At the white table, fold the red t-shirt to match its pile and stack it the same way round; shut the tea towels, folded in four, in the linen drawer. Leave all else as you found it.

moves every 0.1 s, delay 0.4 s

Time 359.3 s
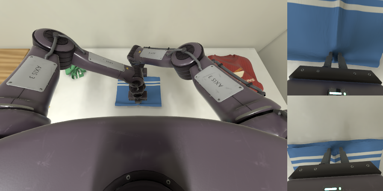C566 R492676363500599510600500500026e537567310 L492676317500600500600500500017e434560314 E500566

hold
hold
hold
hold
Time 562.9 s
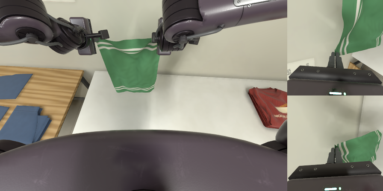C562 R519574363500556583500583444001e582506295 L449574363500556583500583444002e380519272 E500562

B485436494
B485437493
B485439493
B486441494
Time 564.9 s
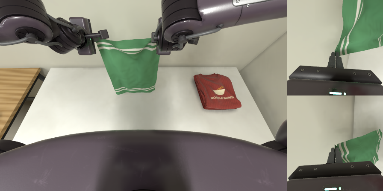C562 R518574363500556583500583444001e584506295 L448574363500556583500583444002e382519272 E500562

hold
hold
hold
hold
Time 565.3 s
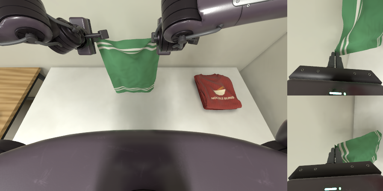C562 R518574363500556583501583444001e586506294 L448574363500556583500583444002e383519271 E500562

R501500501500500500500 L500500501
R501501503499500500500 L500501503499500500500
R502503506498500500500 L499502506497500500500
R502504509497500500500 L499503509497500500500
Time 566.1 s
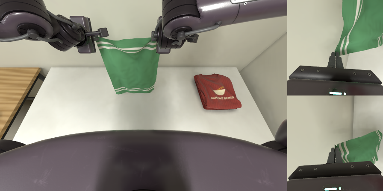C562 R518575366500558581501581442001e585507295 L448575365500558581500581442002e383519272 E500562

R501505511496500501500 L497505512496500501500
R501504509497500501500 L497503509497500501500
R502503506498500500500 L499502506498500500500
R501501504499500500500 L500501504498500500500
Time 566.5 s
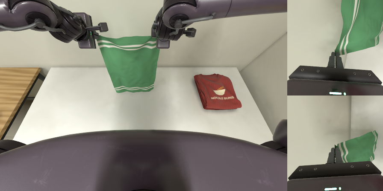C562 R519578372500564577501577436001e586509297 L446578372500564577500577436002e385519275 E500562

L500500501
hold
hold
hold
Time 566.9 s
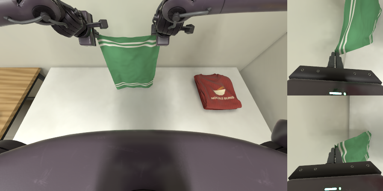C562 R519580376500568574500574432001e585511298 L444580376500567574500574433002e387519278 E500562

hold
hold
hold
hold
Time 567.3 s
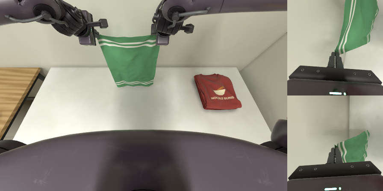C562 R519580377500568574500574432001e585512299 L444580377500568573500573432002e388519279 E500562

R502502495498500500500 L501501495498500500500
R502505490496501500500e498499500 L501504491496500500500
R502508486494501500500e498499500 L501507486495500500500
R502510482492500500500 L501510482493500500500
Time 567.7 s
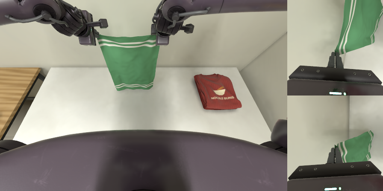C562 R519580377500568574500574432001e585512298 L444580377500568573500573432002e388519279 E500562

R503513478490500500500 L501513478490500500500e503496502
R503515475489500500500 L501516475489500500500
R503516473489500500500 L501517473489500500500
R502517473489500500500 L501517472489500500500
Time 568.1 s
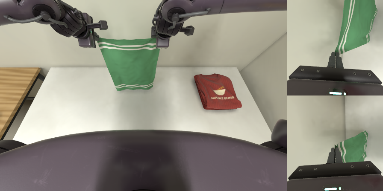C562 R519583373500573569500569427001e584511298 L444583373500573569500569427002e387519278 E500562

R502516472491500500500 L500515472491500500500
R501514472492500500500 L500514472492500500500
R501514471493500500500e501502501 L500514472493500501500
R501514472493500500500e501502501 L501514472493500501500
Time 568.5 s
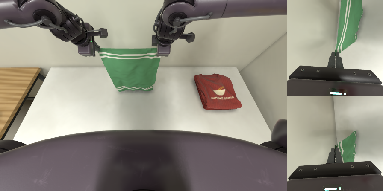C562 R520590362500583556500556417001e586512298 L444590362500583556500556417002e387519278 E500562

R501514472492500500500e502503501 L501514471493500500500
R501514472492501500500 L501514472493500500500
R501515471493501500500 L501514472493500500500
R501515471493500500500 L500514472492500500500e499501499
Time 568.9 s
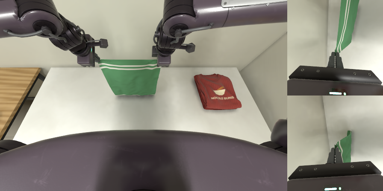C562 R520597350500589546500546411001e587514299 L444597351500589546500546411002e386520277 E500562

R501514472493500500500e498497499 L500514471492500500500e499500499
R501514472493500500500e496494499 L501514472493500500500
R501514472493500500500e498500501 L501515472494500500500
R501516472493500500500e500506504 L501515472494500500500
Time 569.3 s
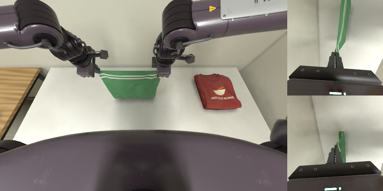C562 R520604338500593536500536407001e588515299 L444604339500593536500536407002e384522275 E500562

R501517473494500501500e500508504 L501516473494500500500
R501517474495500501500 L501517474495500501500
R501517473495500500500 L501517474495500501500
R501516473495500500500 L501516473495500500500
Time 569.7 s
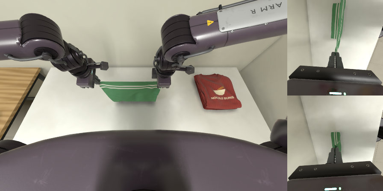C562 R520610327500597526499526403001e587514300 L444611327500596526500526404002e383523274 E500562

R501516474495500500500 L500517473495500500500
R501517473495499500500 L500517473495500500500
R501518473495500500500 L501517474495500500500
R501519475495500500500 L501518476495500500500e498514503
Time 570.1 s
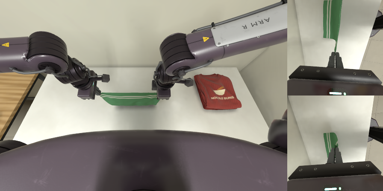C562 R520618315500598518499518402001e586518301 L444618316500598518500518402002e381526274 E500562

R501521478495500500500 L501521477495500500500
R501524481495500500500 L501523481496500500500e499517505
R501526485495500500500 L501526486496500500500e500519507
R501527489496500500500 L501527490496500500500e501517508
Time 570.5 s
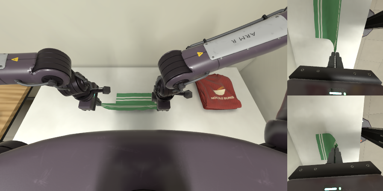C562 R520626304500599511500511401001e585523305 L444626305500599511500511401002e380530274 E500562

R500525492497500500500e498522505 L501525492497500500500e502515509
R501521494498500500500e500519503 L501520494498500500500e501515506
R502515495498500501500e499512502 L501515495498500500500e502512502
R501509496e499506501 L501509496
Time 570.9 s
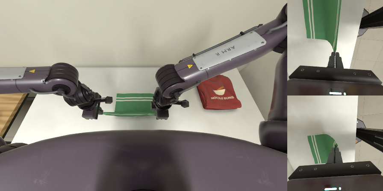C562 R520637297500600504500504400001e582531308 L444638297500600504500504400002e380538276 E500562

R501505498e501504500 L500505497
hold
hold
hold
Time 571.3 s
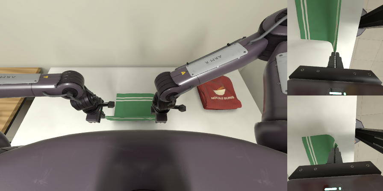C562 R520646295500600500500500400001e581538309 L444646295500600501500501400002e380544278 E500562

hold
hold
hold
hold
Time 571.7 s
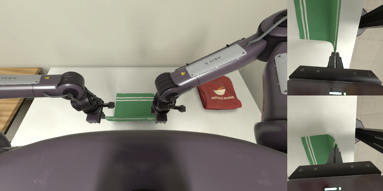C562 R520646295500600500500500400001e581539310 L444646295500600501500501400002e380545278 E500562

hold
R501501502 L501501502
R501504505 L501504506
R501507510 L501507511
R500510514 L501509515e504508508
R501512518 L501511518e505509509
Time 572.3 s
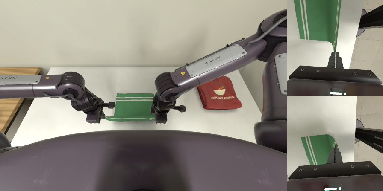C562 R520646295500600500500500400001e581539310 L444646295500600501500501400002e380545278 E500562

R501514520 L500513521
R500515521499500500500 L500514522500500500500
R500515521 L500515522499500500500
R500515521 L501515522
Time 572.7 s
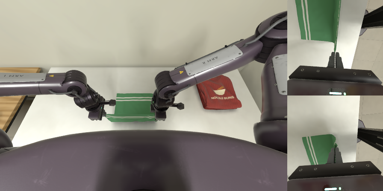C562 R520650300500600500500500400001e581540310 L444650300500600501500501400002e381547280 E500562

R500515520499500500500 L501515521499500500500
R500515520 L500515522
R500516521499500500500 L500515522499500500500
R499516521 L500515521
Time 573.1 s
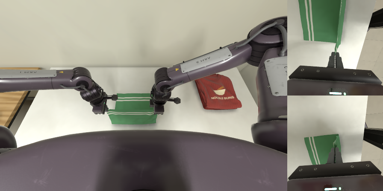C562 R519656309500600499500499400001e580544311 L444656310500600500500500400002e385549285 E500562

R500515521499500500500e493516501 L501515521499500500500
R500515520e492519501 L501515521
R500516520499500500500e490514501 L501515521499500500500
R500514517 L500513518
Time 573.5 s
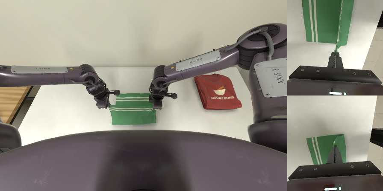C562 R519663319500600498500498400001e577548311 L444664320500600498500498400002e390552291 E500562

R500510514499500500500 L500510515
R500507510 L501507511500500500500
R500505506 L501505506
R501502502 L501502503
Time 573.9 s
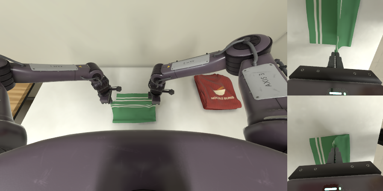C562 R518671328500600496500496400001e573555312 L444671330500600496500496400002e397556296 E500562

R501500500500500501500
hold
hold
hold
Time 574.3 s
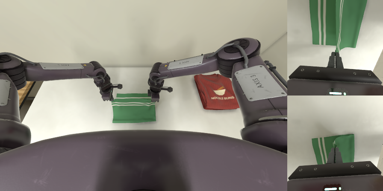C562 R518675333501600495500495400001e570558312 L444675335501600495500495400002e401558299 E500562

hold
L500499499
hold
L500499499
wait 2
R501499499
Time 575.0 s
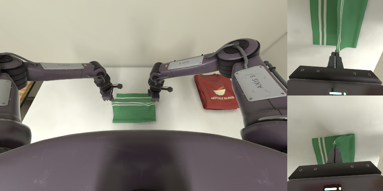C562 R518675334500600495500495400001e570558312 L444675336500600495500495400002e401559299 E500562

L500498499
R501498499e498501501 Le502501502
Re499503501 Le501503502
Re501505501 Le500506501
Re502506500 Le498508500
Re502507500 Le498508500
Re502508500 Le498509500
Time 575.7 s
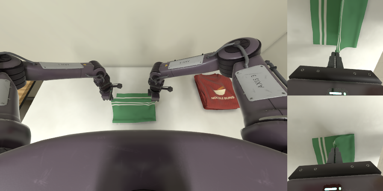C562 R518674334500600495500495400001e570557312 L443674336500600495500495400002e401557299 E500562

Re502508500 Le498510500
Re502508500 Le498510500
Re502508500 Le498511500
Re503509500 Le498511500
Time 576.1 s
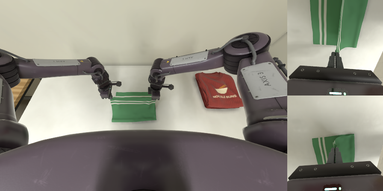C562 R518668334500600495500495400001e572553312 L443668336500600495500495400002e399554298 E500562

Re503510499 Le498510500
Re502509499 Le499510500
Le499511499
Re500506500
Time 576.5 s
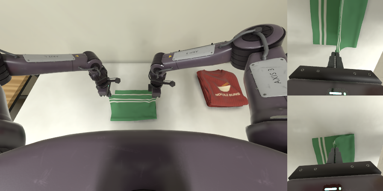C562 R518659334500600495500495400001e574547312 L443660336500600495500495400002e397549297 E500562

hold
Re497500500 Le504498505
Re498502500 Le502503502
Re500506499 Le500508500
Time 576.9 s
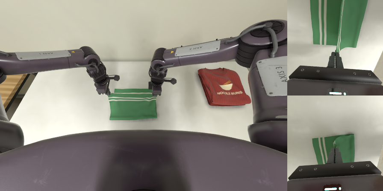C562 R518655334500600495500495400001e576546311 L443655336501600495500495400002e395549295 E500562

R501499499e501508499 Le500509499
Re501509499 L501499498e501511499
Le501509500
L501500499
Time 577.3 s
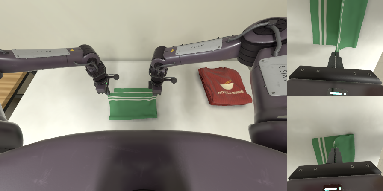C562 R518652334500600495500495400001e576544311 L443652336500600495500495400002e395546295 E500562

R500500499
hold
hold
hold
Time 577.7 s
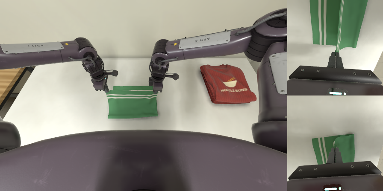C562 R518644334500600495500495400001e578539311 L443644336500600495500495400002e394543294 E500562

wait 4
R501502501 L500501502
R501505505 L500504505499500500500
R500508508499500500500 L501508508
R500511511 L502511511
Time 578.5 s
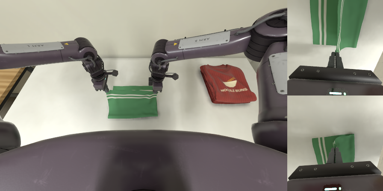C562 R518645334500600495500495400001e578540311 L443645336500600495500495400002e394543294 E500562

R500514514499500500500 L501513514499500501500
R500515516499500500500 L500515517
R499516517499500500500 L501516518499501500500
R499517517499500500500 L501517518
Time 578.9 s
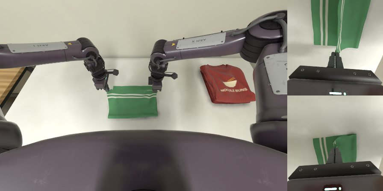C562 R518648337500600494500494400001e576541311 L443648339501600494500494400002e396544296 E500562

R500518517499500500500 L501517518499500500500
R500517517 L500517517
R499518516500500500500 L501518516
R499520514499500500500 L501519515500500500500
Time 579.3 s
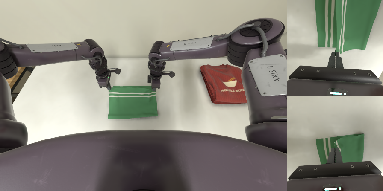C562 R517655345500600492500492400001e570546313 L443655347500600492499492400002e402548301 E500562

R500520513 L501520514499500500500
R500520513 L501520513
R500517511500500500500 L501517511
R500514508 L500513509500500501500
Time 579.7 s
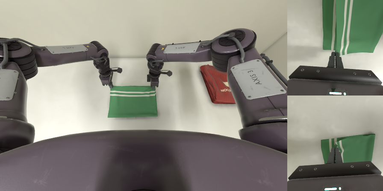C562 R517663352500600491500491400001e563552313 L443663355500600491500491400002e410553305 E500562

R501510505e482520495 L500510506
R501507503500500500500 L501507503500500500500
L501502501
R501500498
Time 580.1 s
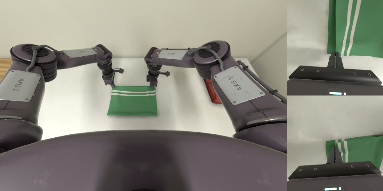C562 R516672358500599490500490401001e553560312 L443672361500599490500490401002e420560308 E500562

L500499498
hold
hold
hold
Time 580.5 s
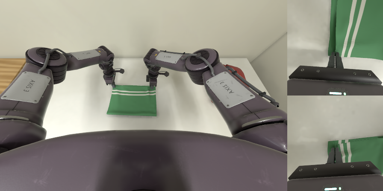C562 R516675360500599490500490401001e549566311 L444675363500599489500489401002e425563310 E500562

hold
R502499497 L500499497
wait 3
L501499498
R501499498500500500510 L501499499500500500510
R501499499 L501499500
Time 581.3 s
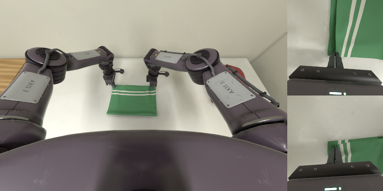C562 R516675360500599490500490401001e549566311 L443675363500599489500489401002e425563310 E500562

R502499501501500500520 L500499501501500500520
R501499502502500500500 L500499502503500500500
R501500503504500500505 L500499504504500500504
R501500503505500500500 L501500504505500500500
R501500503504500500500 L501500503504500500500
R501500502503500500500 L501500502503500500500
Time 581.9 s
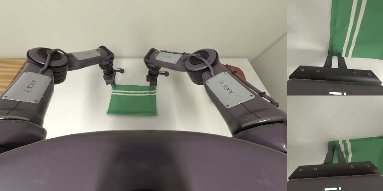C562 R516675361500600490500490400021e548566311 L443675363500599490500490401022e426564310 E500562

R501500503503500501500 L500500503503500500500
R501500505504500501500 L500500504504500500500
R501500507505500500500 L501500505505500500500
R501499507505500500500 L501499505505500500500
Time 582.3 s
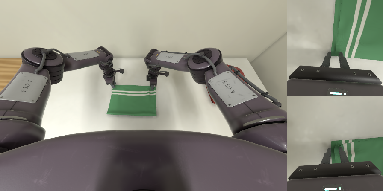C562 R516675363501600496500496400026e550565311 L443675366500600496500496400026e423563309 E500562

R501499507505500500500 L500499506505500500500
R502499507505500500500 L501499506505500500500
R501499507504500500500 L501499506504500500500
R501499508504500500500 L501498506504500500500
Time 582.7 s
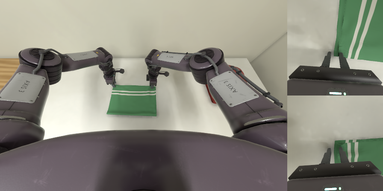C562 R516676366500600502500502400026e552565311 L443676368500600502500502400026e421563308 E500562

R501499505504500500500 L501498504504500500500
L500499501
hold
hold
